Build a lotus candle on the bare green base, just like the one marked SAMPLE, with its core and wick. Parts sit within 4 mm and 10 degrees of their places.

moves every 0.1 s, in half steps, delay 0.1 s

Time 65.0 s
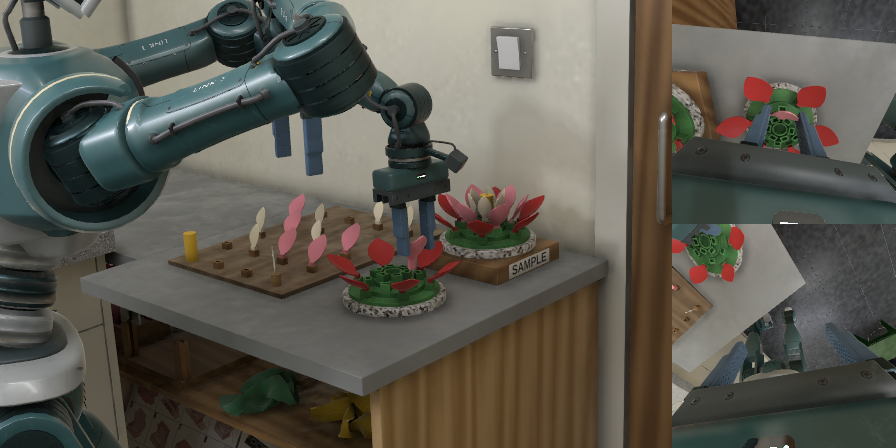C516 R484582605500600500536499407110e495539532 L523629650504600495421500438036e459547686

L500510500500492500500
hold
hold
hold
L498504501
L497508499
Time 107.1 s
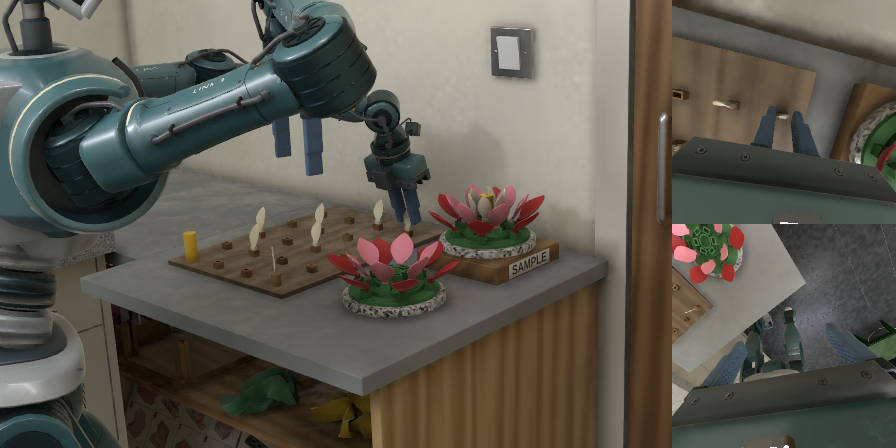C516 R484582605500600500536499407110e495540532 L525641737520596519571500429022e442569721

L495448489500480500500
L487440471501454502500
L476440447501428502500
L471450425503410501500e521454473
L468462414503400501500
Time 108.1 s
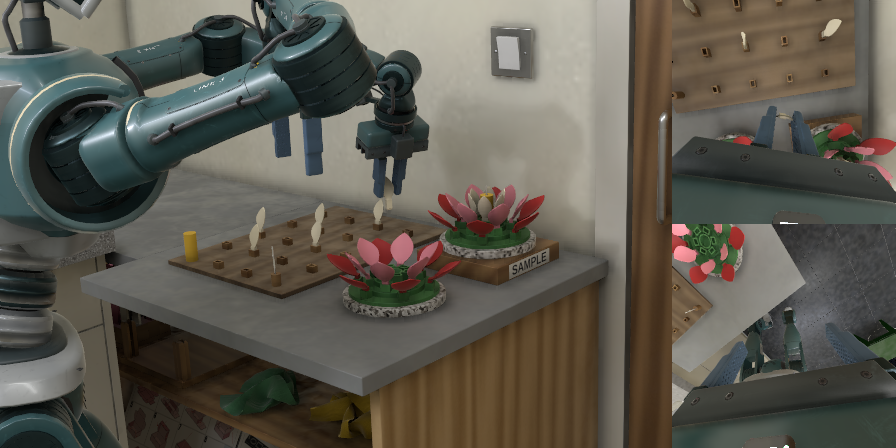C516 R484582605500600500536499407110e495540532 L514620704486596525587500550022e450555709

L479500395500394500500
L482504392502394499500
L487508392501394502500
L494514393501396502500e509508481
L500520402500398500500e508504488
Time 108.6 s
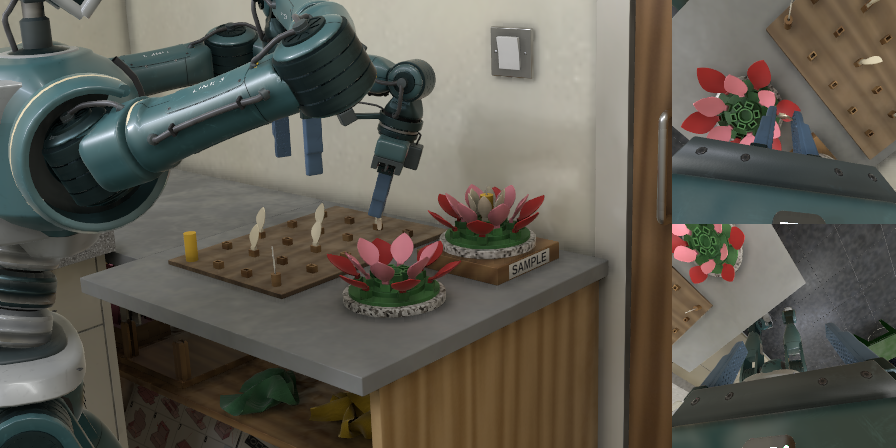C516 R484582605500600500536499407110e495539532 L509621672470595498495500600022e456558699

L503530420500408500500e500514500
L506536445500426500500e498520505
L506532469500454500500e499514503
L504524489500478500500
L501512497
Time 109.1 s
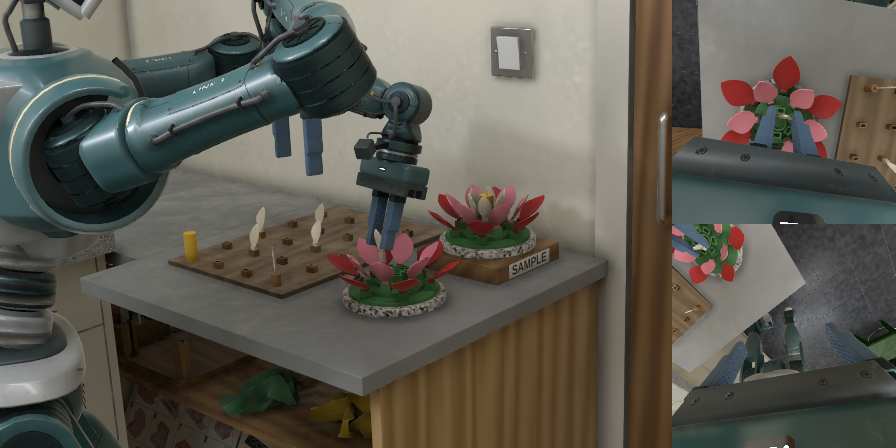C516 R484582605500600500536499407110e495540532 L510628656477595481437500577022e457561699

hold
hold
L498504501
L498510501
L498514501498498501500
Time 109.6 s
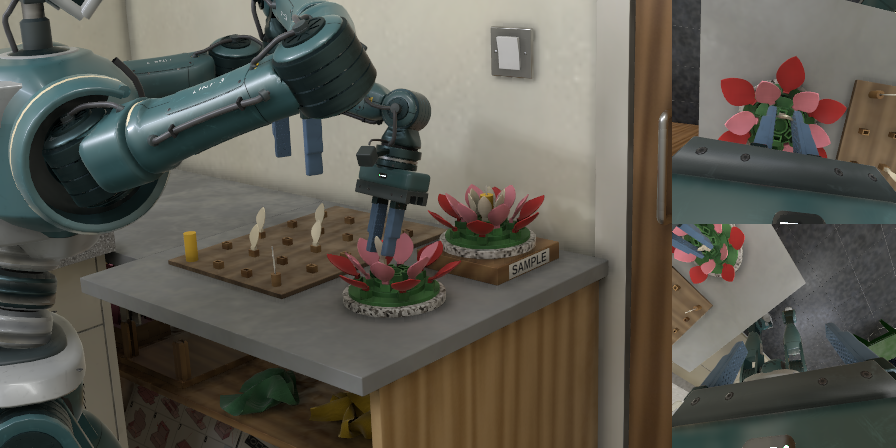C516 R484582605500600500536499407110e495540532 L510630656477595480434500575022e456563699

L501516502
L501516502
L500514500
L499508498
hold
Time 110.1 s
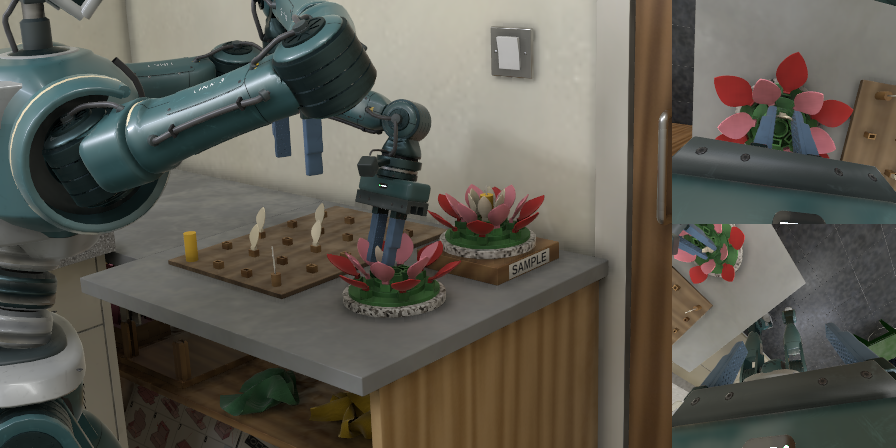C516 R484582605500600500536499407110e495540532 L510634656477595479434500575022e457565699

hold
L500500500500500500510
L500500500500500500507
hold
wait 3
L500498500
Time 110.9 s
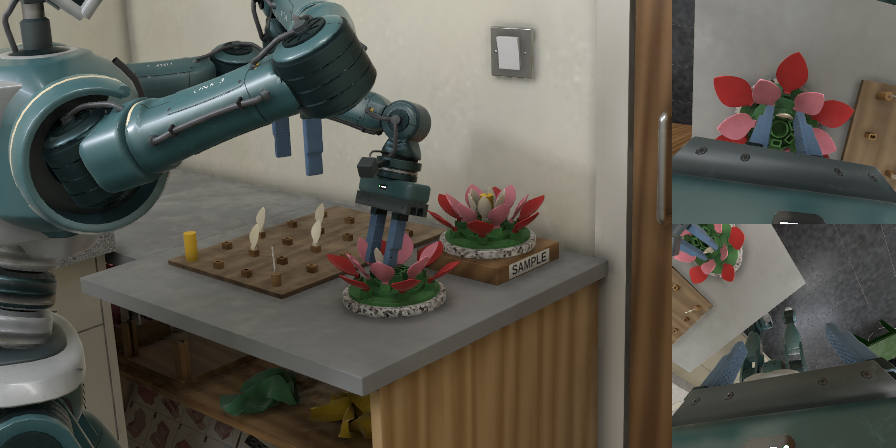C516 R484582605500600500536499407110e495540532 L510634656477595479434500575029e457565699

L500490500
L499478503500502500500
L499462513502512499500
L500450529501526497500
L499452557501554497500
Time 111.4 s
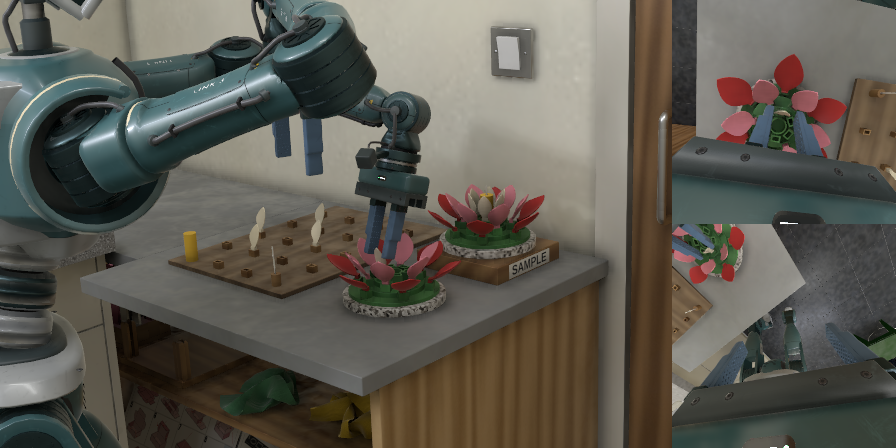C516 R484582605500600500536499407110e495540532 L509629657477595481437500577029e456562700

L500464588501580497500
L499476606500594496500
L501488614500600496500
L501494616500602496500
L504498617499602494508
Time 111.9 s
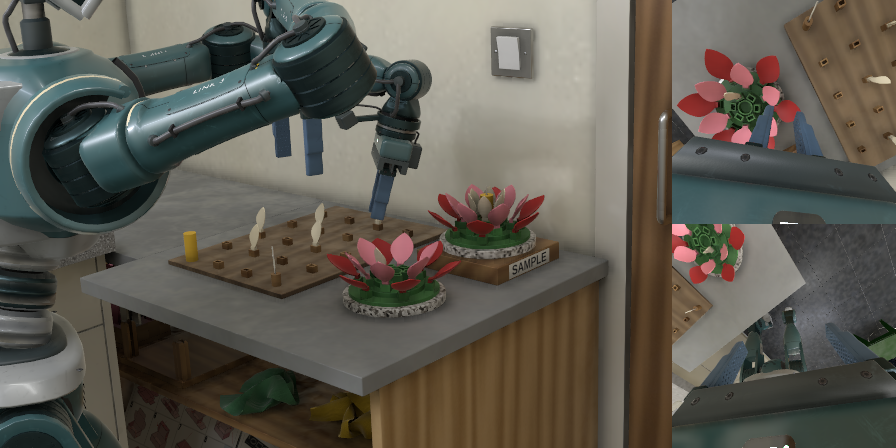C516 R484582605500600500536499407110e495540532 L509620684474597503514500599029e452557707

L505500614498604495500
L505502614496604495500e463486549
L506500611496604495500e458488552
L505500609495604498500
L505502609495604498500
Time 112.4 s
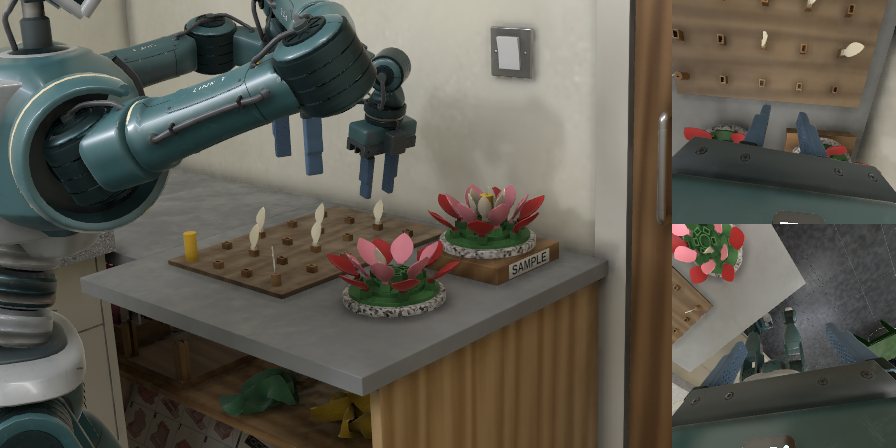C516 R484582605500600500536500407110e495539532 L511620715491598519590500544037e442555720

L506506607493602499500
L506510601494598501500
L505516594496596502500
L503528580496586502500
L504538562496574502500
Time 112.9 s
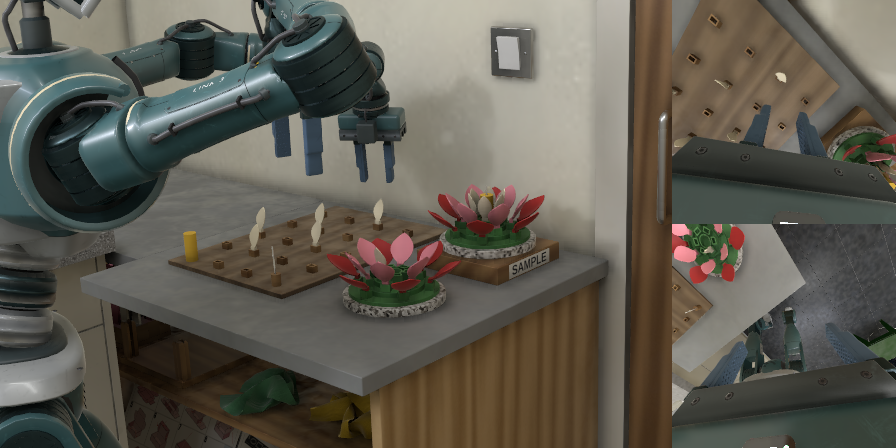C516 R484582605500600500536500407110e495540532 L512622741506599515593500462037e434559728

L502536539498550501500
L500526515500526500500
L499514503
L500506500
hold
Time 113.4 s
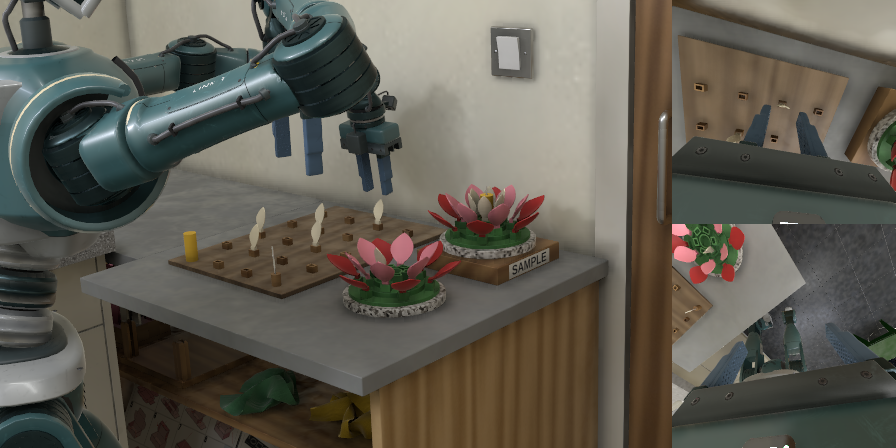C516 R484582605500600500536500407110e495539532 L512630750510599510571500429037e434565728

hold
L500516500
L497532499501500502500
L497542499
L500540500
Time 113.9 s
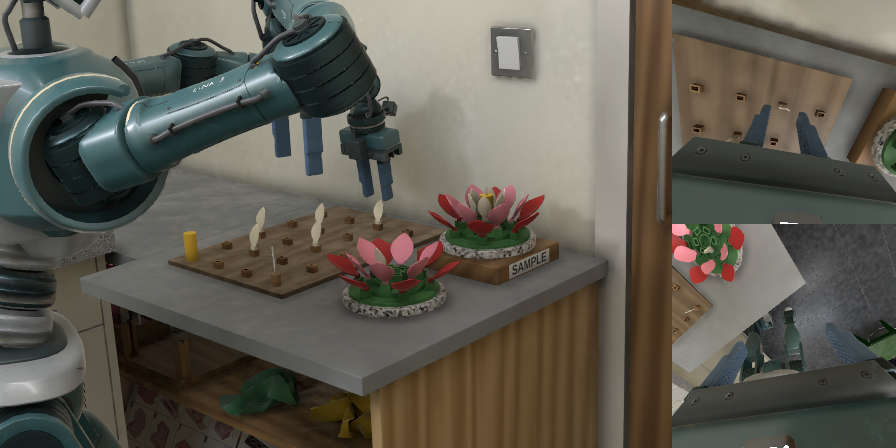C516 R484582605500600500536499407110e495539532 L512634750510599510571500429037e434567728

L500532500
L500520500500500500481
L500510500
hold
hold
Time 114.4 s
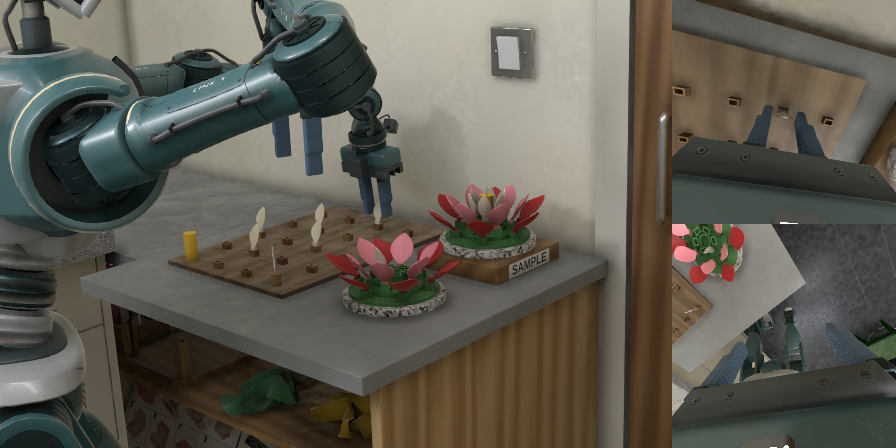C516 R484582605500600500536499407110e495539532 L512641750509599510571501429028e436571727

hold
hold
L500498500
L500486500
L501472497500502500500
L500450485500506500500
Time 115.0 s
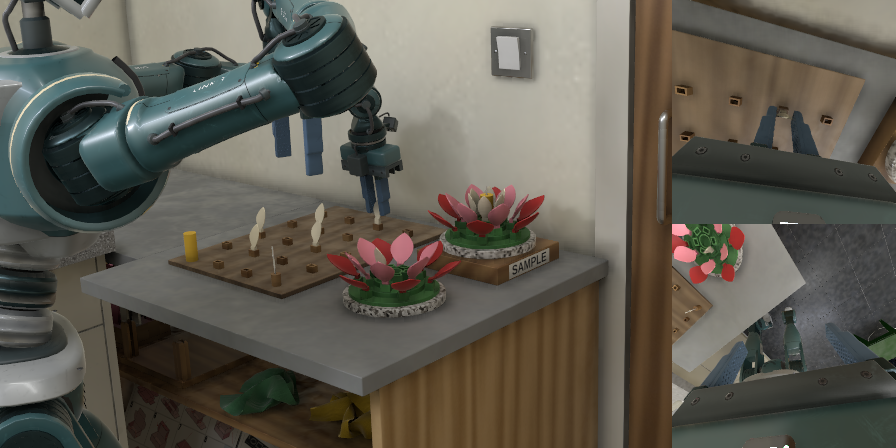C516 R484582605500600500536499407110e495539532 L512638749509599510570501429022e435569727

L497432469500512500500
L494432437500522500500
L492442405500532500500e480458513
L496458388500538500500e489464505
L498472383498542501500
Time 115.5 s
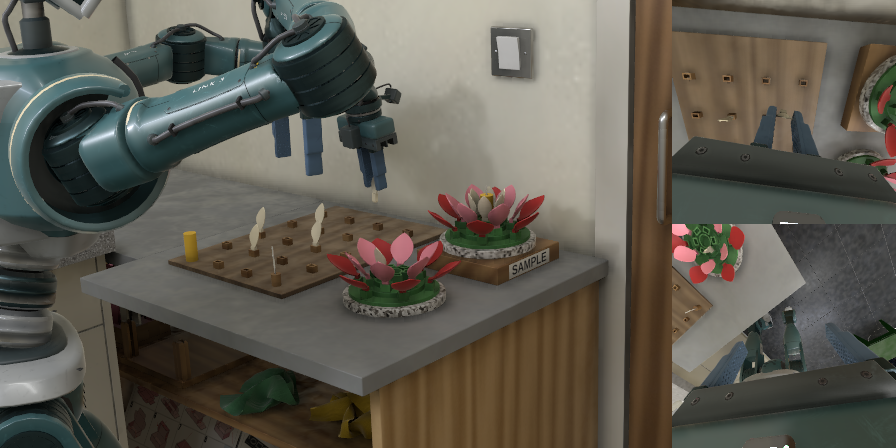C516 R484582605500600500536499407110e495540532 L511623733512599509555501417022e430560731

L502482378498542501500
L503488376499542498500
L508494376499542498500
L511498377500542500500
L513502378498542501500
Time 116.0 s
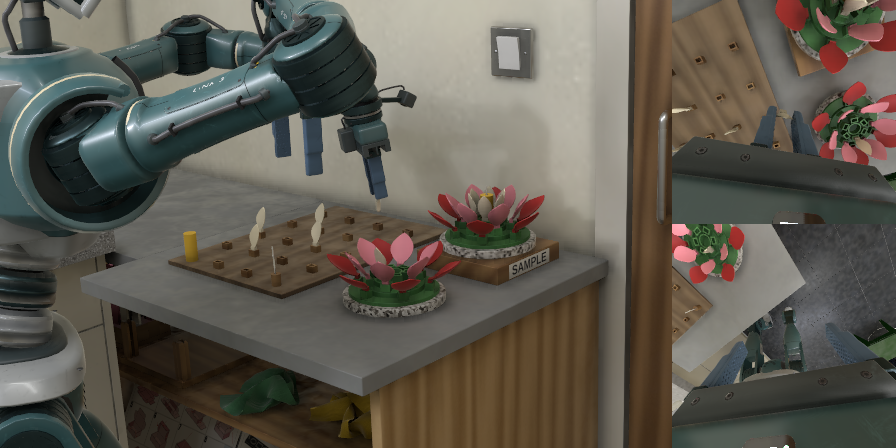C516 R484582605500600500536499407110e495539532 L512619696515599503514501401022e436556726

L516506379497542499500e548498455
L520512379499544498500
L525516384499542498500
L527528398499536498500
L526536421499528498500
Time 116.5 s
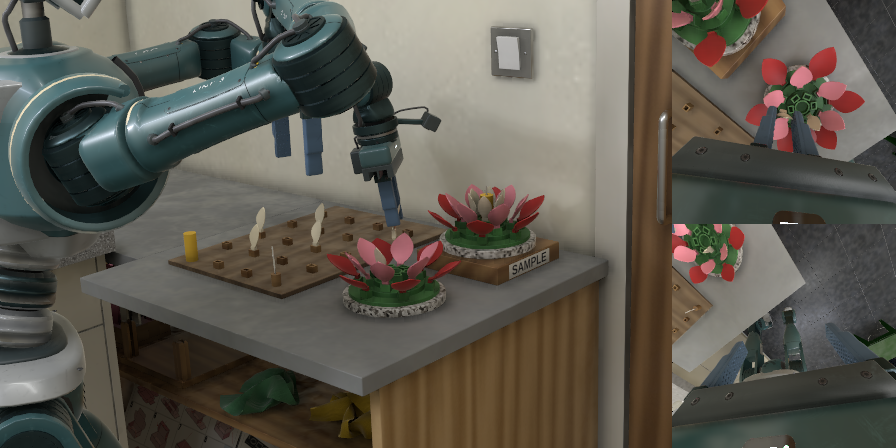C516 R484582605500600500536499407110e495540532 L518623665516599496476500403022e450559711

L516534453499518498500
L508528479
L502516495500502500500
hold
hold
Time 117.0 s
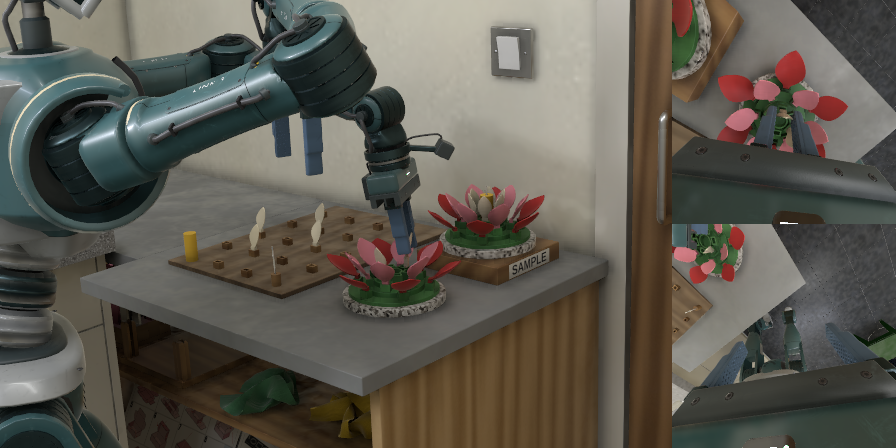C516 R484582605500600500536499407110e495540532 L521629658516599495467500405022e453563706

L501504502498500501500
L502510504496500500500
L501514502
L500516500
L500516500
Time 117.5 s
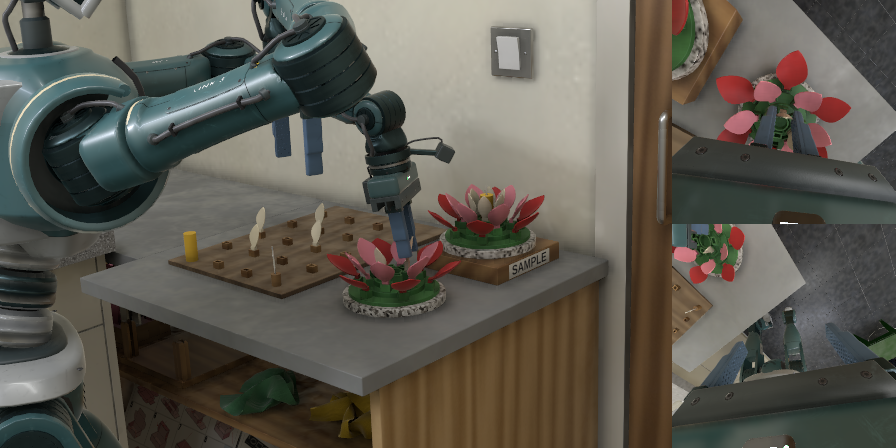C516 R484582605500600500536499407110e495540532 L521632658516598493467499405022e453565706

L500514500
L500508500
hold
hold
L500500500500500500510
L500500500500500500507
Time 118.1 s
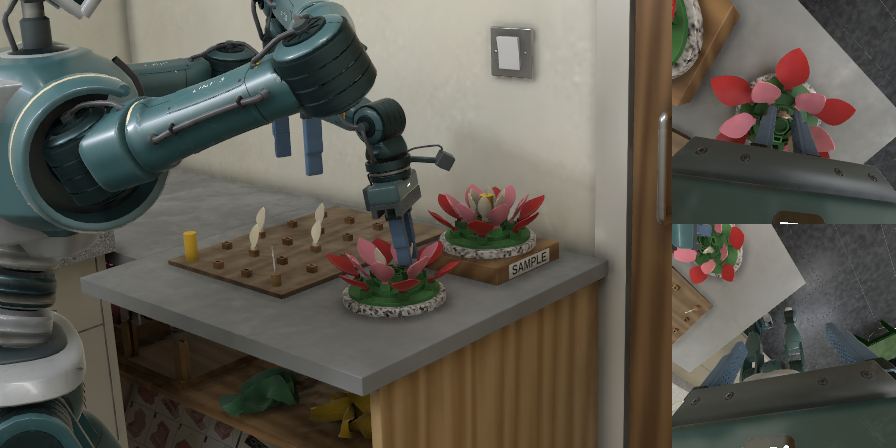C516 R484582605500600500536499407110e495540532 L521634658516598493467499405022e453565706

hold
hold
L500492500
L501480502
L497460512501496502500
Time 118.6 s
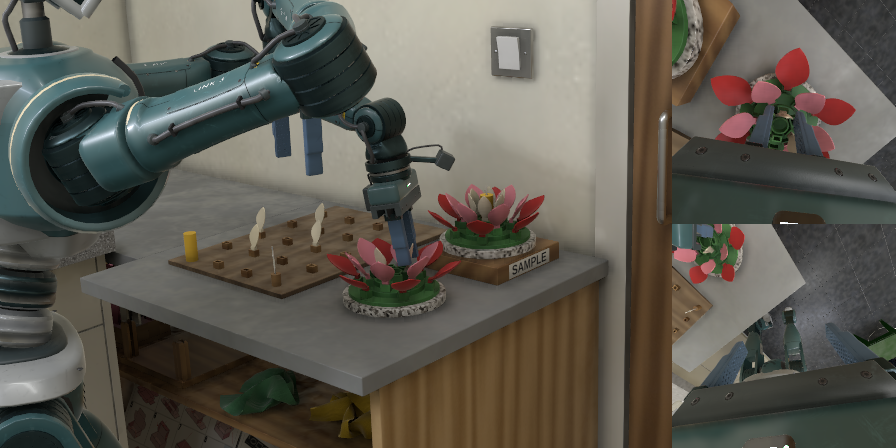C516 R484582605500600500536499407110e495540532 L521633658516598493467499405029e453565706

L489442529501490502500
L477438556501480502500
L466448590502470504500
L457462609501464506500e444470565
L453476615501460508500e438478563
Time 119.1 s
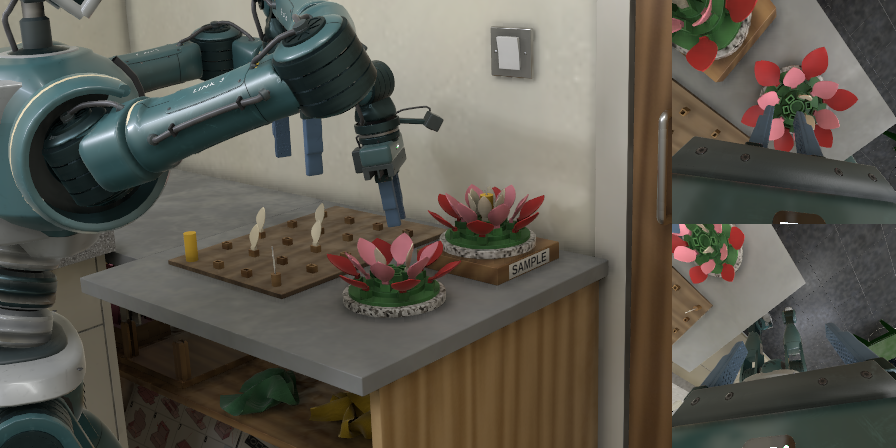C516 R484582605500600500536500407110e495540532 L515619674515599497485499401029e443556719

L452486618501458508508e439484556
L452492618501458508500e436494553
L452496618501458506500e436500548
L452500618499458507500e440504542
L452504618499460507500e439502536
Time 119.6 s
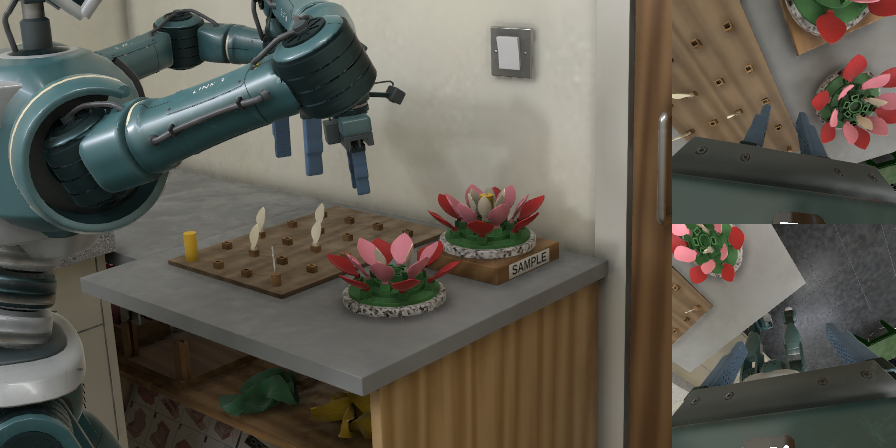C516 R484582605500600500536500407110e495539532 L502616706509600501525499403037e425554733

L452510618499460507500
L453516615499458507500
L452524613499458507500
L458536602498462505500
L465550584498468505500
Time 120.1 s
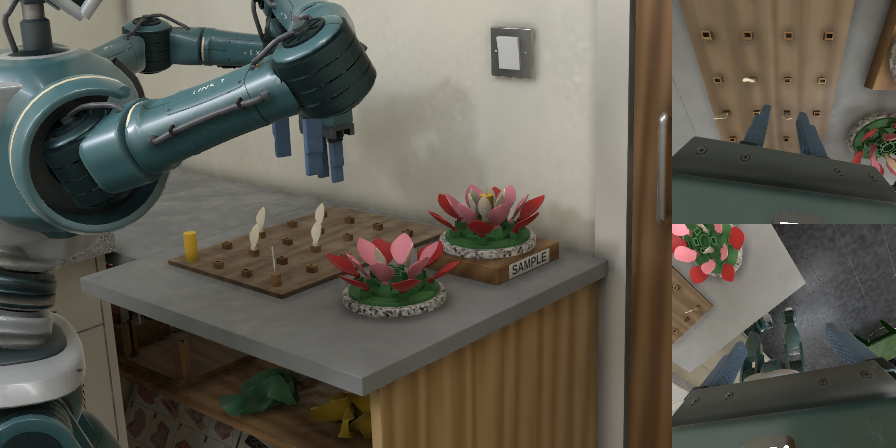C516 R484582605500600500536500407110e495540532 L490619735502600501557500418037e414557739

L477550556499476503500
L489542529500488500500
L496526511500496500500
hold
hold
